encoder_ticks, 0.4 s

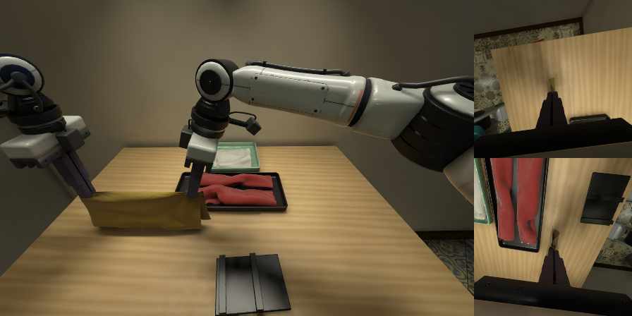R joints 104 4 -91 74 110 -78 -22, 471 106 143, -1 30 -95, -100 -2 0, 2. L joints 98 60 -82 92 -85 105 124, 474 362 140, 0 1 -100, 100 2 0, 2. Torso joints 316. Base. Head 0 34. Camera 158 0 453, 82 0 -57, 0 -100 0
3228,2099,1016,2888,3295,1162,1801,2,3168,2731,1116,3093,1076,3247,3453,2,316,0,0,2048,2048,2440

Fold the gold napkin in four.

3223,2106,1013,2916,3289,1173,1819,0,3161,2748,1115,3120,1078,3240,3464,0,316,0,0,2048,2049,2441
